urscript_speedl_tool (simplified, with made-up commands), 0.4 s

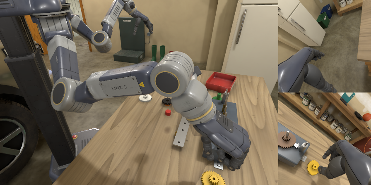R 170 339 239, 2 100 -1, 92 -3 -40, 12, tips 15 28 125, 15 66 126, 6 44 73, -10 41 66, -21 39 59. L 13 243 1108, 0 100 0, -95 0 -32, 96, tips 15 12 123, 21 -106 124, 4 -106 125, -13 -107 122, -28 -104 102. Base. Camera 429, -3 53 85, 100 5 0

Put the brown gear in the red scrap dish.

right: speedl(in_tool([0.174, 0.018, -0.115, 0.00, 0.00, 0.00]), a=5)
right: rq_move(224)
right: set_thumb([0.000, 0.000, 0.000])
right: set_index([0.000, 0.000, 0.000])
right: set_middle([0.000, 0.000, 0.000])
right: set_ring([0.000, 0.000, 0.000])
right: set_little([0.000, 0.000, 0.000])
left: speedl(in_tool([0.000, 0.000, 0.000, 0.00, 0.00, 0.00]), a=5)
left: rq_move(0)
left: set_thumb([0.000, 0.000, 0.000])
left: set_index([0.000, 0.000, 0.000])
left: set_middle([0.000, 0.000, 0.000])
left: set_ring([0.000, 0.000, 0.000])
left: set_little([0.000, 0.000, 0.000])
set_base([0.000, 0.000, 0.000])
